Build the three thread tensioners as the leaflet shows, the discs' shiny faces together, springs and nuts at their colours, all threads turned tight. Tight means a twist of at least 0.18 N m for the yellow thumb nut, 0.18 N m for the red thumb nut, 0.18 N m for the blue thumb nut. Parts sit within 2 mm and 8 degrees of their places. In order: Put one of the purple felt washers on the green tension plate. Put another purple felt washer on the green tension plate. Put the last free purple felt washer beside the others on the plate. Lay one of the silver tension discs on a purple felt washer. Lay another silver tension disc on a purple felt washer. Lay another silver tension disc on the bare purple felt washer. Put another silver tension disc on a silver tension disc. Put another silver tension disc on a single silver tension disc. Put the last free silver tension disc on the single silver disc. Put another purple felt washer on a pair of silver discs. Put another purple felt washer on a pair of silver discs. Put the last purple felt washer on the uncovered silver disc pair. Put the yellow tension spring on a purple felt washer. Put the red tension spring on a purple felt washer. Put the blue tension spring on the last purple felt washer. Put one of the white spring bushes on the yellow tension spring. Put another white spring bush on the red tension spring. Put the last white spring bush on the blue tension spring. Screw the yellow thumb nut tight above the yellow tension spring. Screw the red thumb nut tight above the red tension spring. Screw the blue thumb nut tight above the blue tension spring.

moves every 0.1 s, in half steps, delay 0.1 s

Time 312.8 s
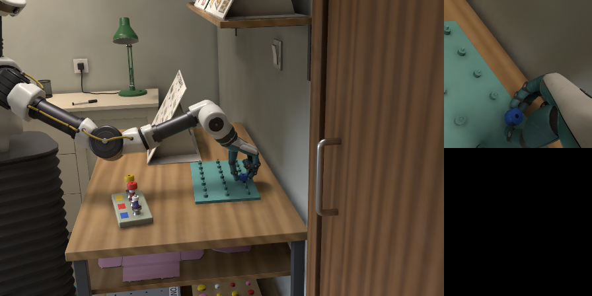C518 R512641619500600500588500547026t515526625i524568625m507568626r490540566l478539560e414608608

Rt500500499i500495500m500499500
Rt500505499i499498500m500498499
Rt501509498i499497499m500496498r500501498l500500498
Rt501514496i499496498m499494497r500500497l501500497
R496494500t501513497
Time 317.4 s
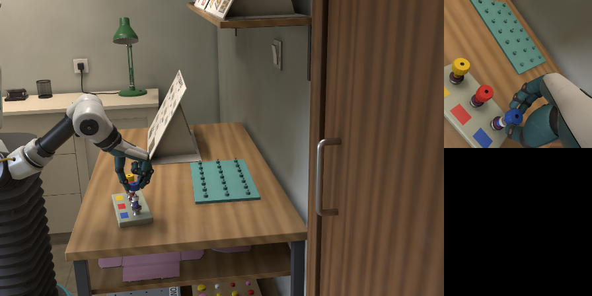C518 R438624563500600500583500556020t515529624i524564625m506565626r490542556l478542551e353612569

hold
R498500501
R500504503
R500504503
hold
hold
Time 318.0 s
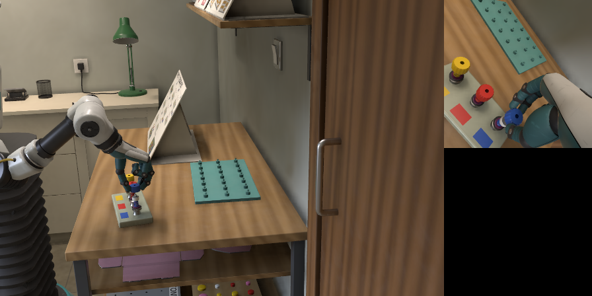C518 R439625563500600500583500556020t515529624i524564625m506565626r490542556l478542551e353613569

R497502502
R495506504
R497510502
R497508502
R498504501
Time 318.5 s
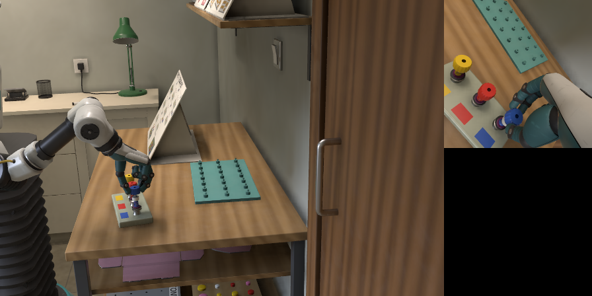C518 R438627563500600500583500556020t515529624i524564625m506565626r490542556l478542551e352613569

hold
hold
R497496502499522498500
R497496502500544500500
R497496502500554500500
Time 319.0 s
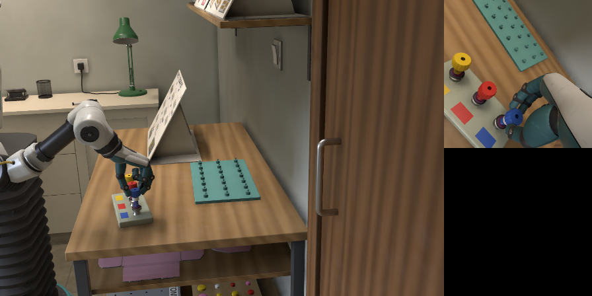C518 R439628563500600500586500551020t514529624i524564625m506565626r490542556l478542551e351615569

R498496504500552500500
R498496504499532498500
R497496502500512500500
Rt504512497i498494499r500501500
hold
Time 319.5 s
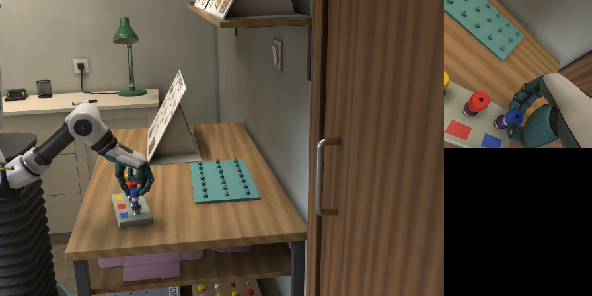C518 R438628563500600500598500519020t513529624i524564625m506565626r490542556l478542551e348620572

Rt503509498i499495499m500494498
R497494502t500503499i500498499m500498499
R496494498t499499500i501501499m500501500r500499500
R488494479t499497500i500503500m500503500
R480492458t500495500i500504500m500505500
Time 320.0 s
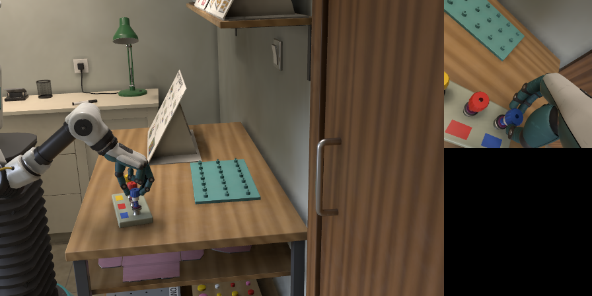C518 R438628563500600501598500519022t514528624i524565625m506566626r490543556l478542551e348620571

R467494455
R458498469t500497500
R456498502i499489498
R459496532i500487498
R472494549i501491498
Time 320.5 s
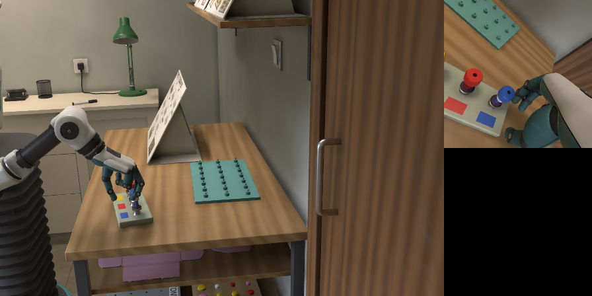C518 R431628555500600500598500518034t514524624i523573626m506571626r490542556l478542550e338617561

R488496550
R504500550i500502501m501500500r500499502l500499501
R513504549i500504501
R527504532m501508502
R539502510m501509503r500500501l501500501
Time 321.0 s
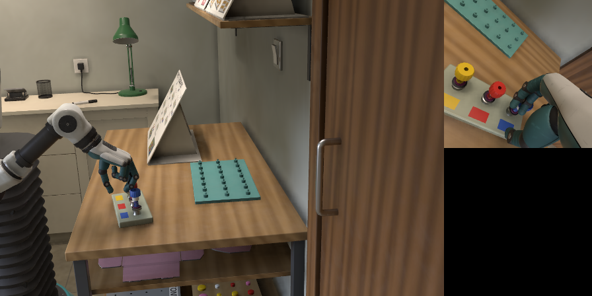C518 R429627567501600500598499518027t513523624i524567625m506564623r490541558l478541551e339622566

R534498489498500501500m500508502
R523496474m500507502
R513496462m499504501
R505496458
R499494463m499498500
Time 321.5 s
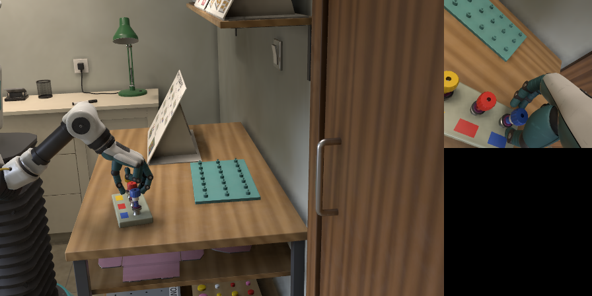C518 R436628564500600500598500519034t513524624i524569625m507576627r490541558l478541552e346621570

R490496465m500496499
R475498468i498493499m500496499
R461498479i498491499m500497499
R455496504i499488499
R462496532i500488498
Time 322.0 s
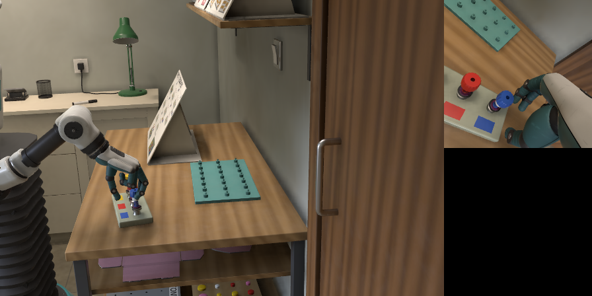C518 R433628555500600500598500518035t513523624i524576626m506571626r490541558l478541552e341617563

R476496547i501495499r500500501l500500501
R488498547t501500500i500501500
R501500550i500504501r500500502l500499502
R512502551i500504501
R529502533m501508503r500500502
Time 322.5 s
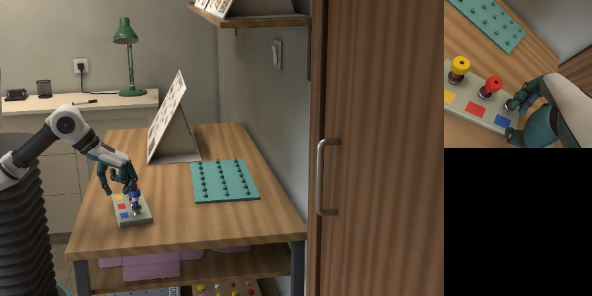C518 R428627564501600499598499518027t514523624i524566625m505564623r490541560l478541553e337621563

R539502508i500502500m501509503l500500501
R535500486i500501500m501508502
R522498473
R512496463m500503501
R505494461m499500500
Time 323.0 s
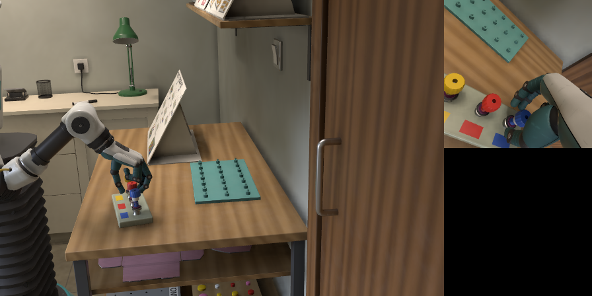C518 R436628566500600500598500519033t514524624i524569625m507574626r490541561l478540555e346622571

R499494463m499498500
R490496465m499496499
R475496468i499493499
R461496479i499491499
R456496506i499488498
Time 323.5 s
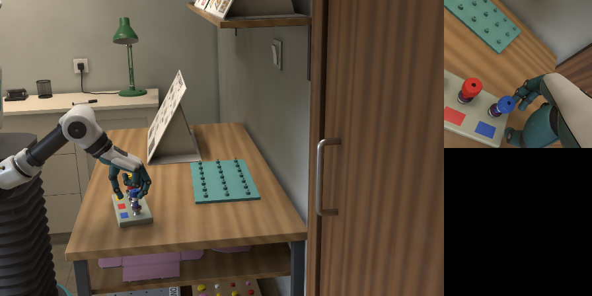C518 R435628557500600500598500519036t514523624i525578626m506572626r490541561l478540555e343618565

R462496532i499488498m500499500
R476496547
R488498547i500499500r500499500l501500501
R501500550i501503501r500499501
R513502549i501505501m501504501
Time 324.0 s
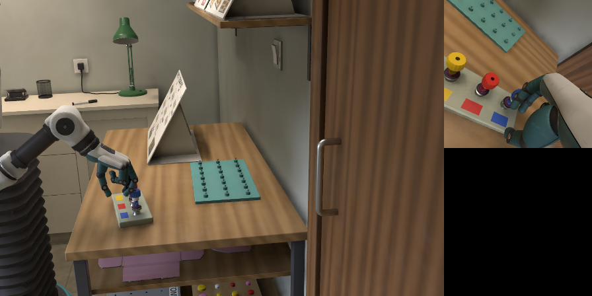C518 R428627562501600499598499518027t514523624i523565624m505566624r490541562l478540555e336620562

R527502532m501508502r500500501l500500501
R537502509m501509502
R533500487m501509502
R524498476
R511496479m499505502
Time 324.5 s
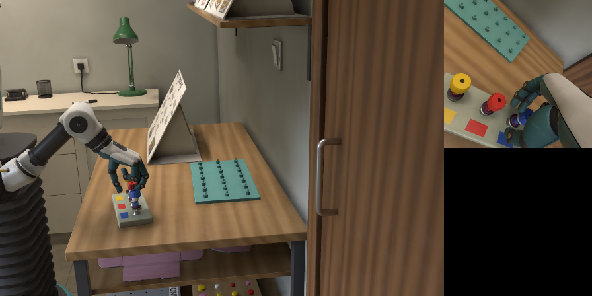C518 R434628568500600500598500519031t514523624i524569625m507570625r490541563l478540556e345623571

R501496492m499500501
Rm499498500
Rm499496499
R497496500m499495499
R501496484m499494499
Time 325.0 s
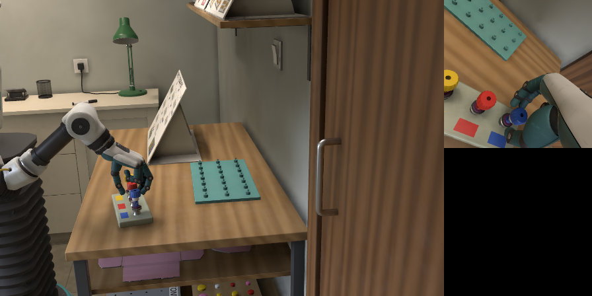C518 R436628565500600500598500519034t514523624i524569625m506576627r490541563l478540556e346621571

R503496468m500494498
R499496463m500493498
R489496463
R475498468i498494499m500499500
R462498477i498490499m500502501
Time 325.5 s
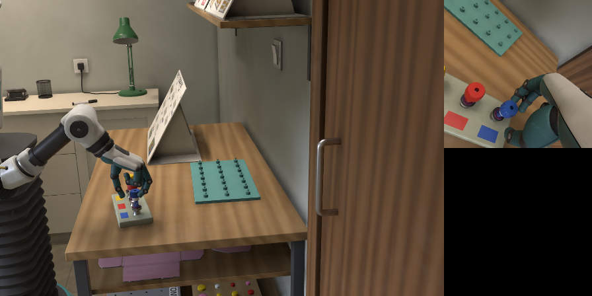C518 R437628559500600500598500519034t514523624i525577626m506568625r490541563l478540556e345619567

R457498503i498487499
R461496531i499487498
R474494548
R488496547i501500500r500500501
R502500549i501504501m501500500l500500501
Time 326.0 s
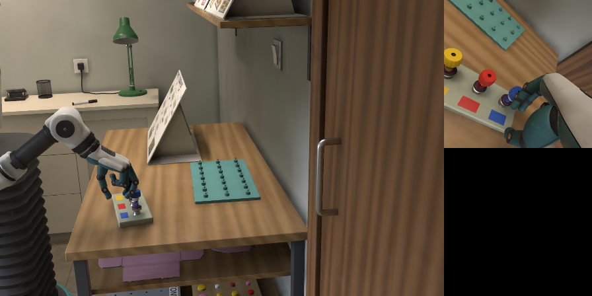C518 R428628560500600499598500518029t514523624i523565624m505570626r490541563l478540556e336619560

R513502549i501505501m501504501
R527502532m502507502
R539502508m501509502
R535500486m501508502
R523498474l501499500
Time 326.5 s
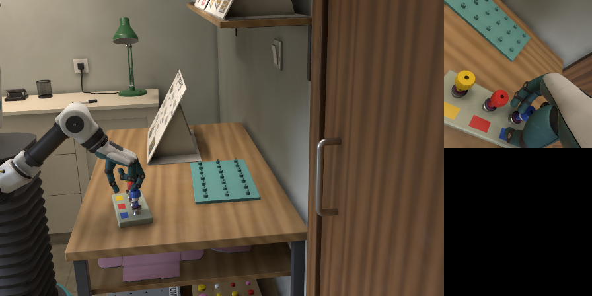C518 R433628569500600500598500519030t514523624i524569625m507568625r490541564l478540557e343623571

R512496463m499504501
R505494458m499499500
R499494463m499497499
R490496465m499496499
R475496468i499493499
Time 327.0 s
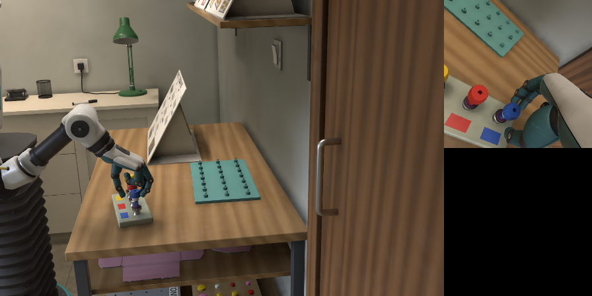C518 R437628560500600500598500519036t514523624i525575626m507574626r490541564l479539557e346619568

R463496478i499491499m500497500
R455498504i499488498
R461496531i499488498m500499500
R474496548
R488496547i500499500
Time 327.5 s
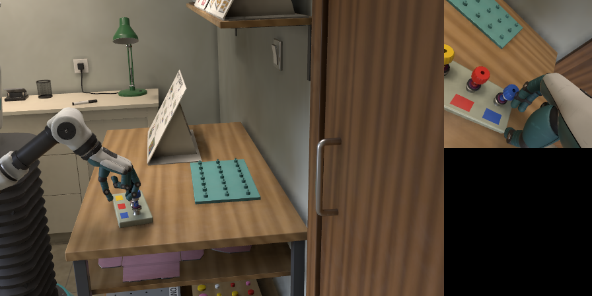C518 R429628558500600500598500518030t514523624i523566624m506570626r490541564l479539557e336618560

R502500549i501504501r500500501l500500501
R513502549i501505501m501504501
R529502533m501507502
R539502510m501509503
R533500487m501509503
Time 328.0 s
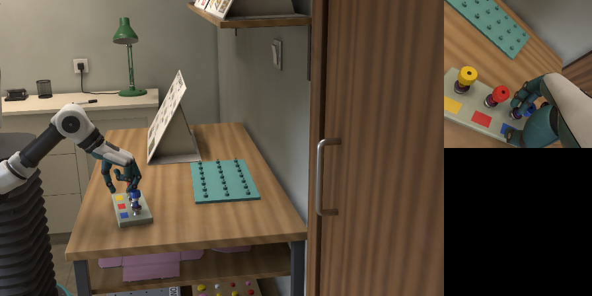C518 R430628569500600500598500518028t514523624i524569625m506564623r490540565l479539558e341623569

R525500473m500508502
R521498471m500506501
R517498479500496500500m499501500
R511496491500472500500m499498500
R503496500499448498500m499496499r500500501l500500501
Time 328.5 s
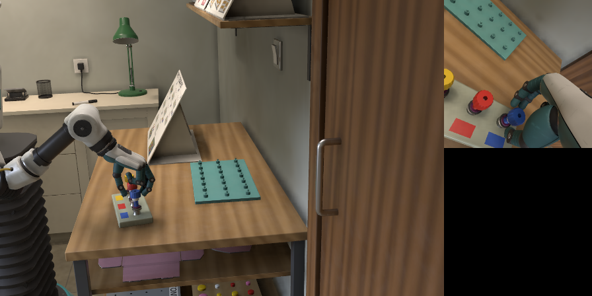C518 R438629564499600500598501520034t514523624i524569625m507575626r490540565l479539558e348620571

R498494501499436498500m500496499
R497496500502436499500m500497499
R498494501502460499500
hold
R497496502500498500500
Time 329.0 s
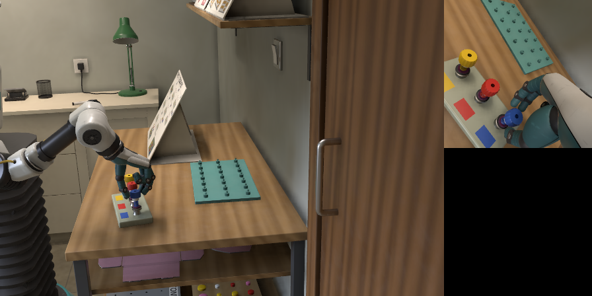C518 R439629563500600500578500563032t514523624i524569625m506570625r490540566l478539559e353613569

R497496502
hold
Rt501505500i500496500m500495500
hold
Rt501505500i500496500m500495500
Rt500505500i500496500m500495500
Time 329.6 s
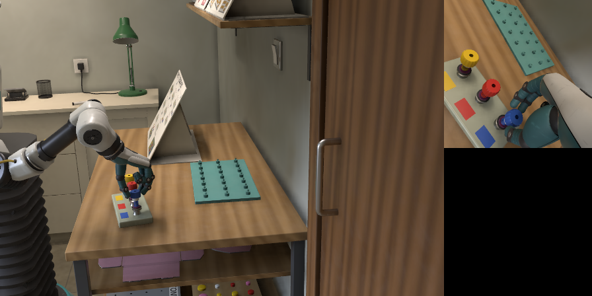C518 R438629563500600501577500563025t515526624i524567625m506567625r490540566l478539559e353613569

Rt500499500i500496500m500499500
Rt500499500i500495500
Rt500506499i499499500m500497499
Rt501515496i499496498m500493497r500500498l501500498
Rt502518495i499495498m500492497r500500497
Rt502516495l501501497
R498496501499506498500i499494498m500492497r500500497
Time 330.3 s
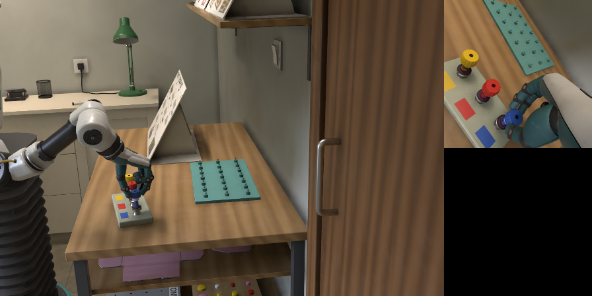C518 R438629563500600501577500563020t515529624i524564625m506565625r490540564l479539558e353613569

R497496502498534501500r500500497l501500498
R497496502498564501500t501515496m499492497l500500498
R497496502500578500500t502514496r500500497l500500498
R498496501499580498500
R498496501500582500500m500491497r500501497l500501498
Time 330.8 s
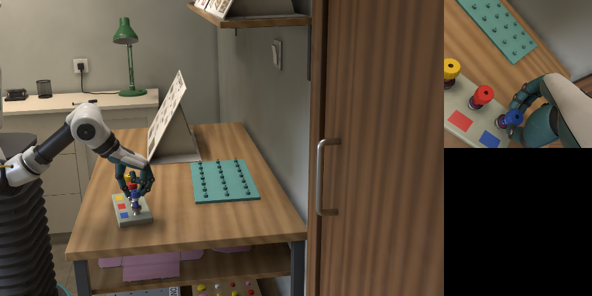C518 R438629563500600500595500530020t513529624i524563625m506565625r490540560l479540554e348619570

R498496501500584500500
R498496501498582501500t505516495i498493498m500490496r500501498l500501498
R497496502498576501500t506518495i498492498m499489496
R497496502498550501500t507520494i498491498m499488496r499501499l500501499
Rm499487495l500501499
